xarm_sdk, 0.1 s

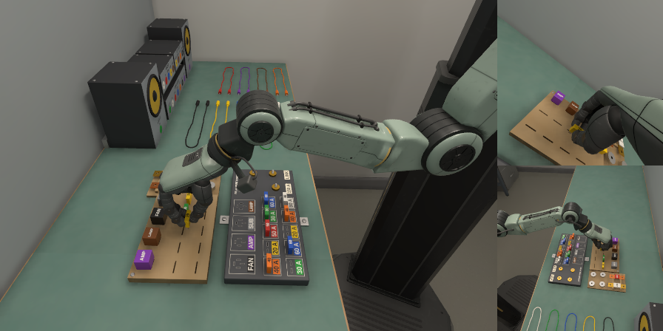R 376 -548 67, 2 -6 -100, 37 -93 6, 3, tips 19 45 148, 31 66 150, 8 67 149, -13 49 73. Base. Camera 692 -286 525, -72 -29 -63, -39 92 2
arm.set_servo_cartesian([376.5, -547.7, 67.3, 176.6, 0.1, 21.5])
arm.set_gripper_position(19)
arm.move_thumb(19.5, 45.0, 147.7)
arm.move_index(30.6, 66.3, 149.8)
arm.move_middle(7.5, 66.9, 149.5)
arm.move_ring(-13.4, 48.6, 73.0)
base.move(0.0, 0.0, 0.0)

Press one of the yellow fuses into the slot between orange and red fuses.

arm.set_servo_cartesian([370.5, -505.6, 82.6, 176.8, 0.2, 21.6])
arm.set_gripper_position(0)
arm.move_thumb(21.6, 62.6, 141.0)
arm.move_index(28.6, 55.8, 145.9)
arm.move_middle(7.1, 58.0, 145.5)
arm.move_ring(-13.4, 49.7, 70.4)
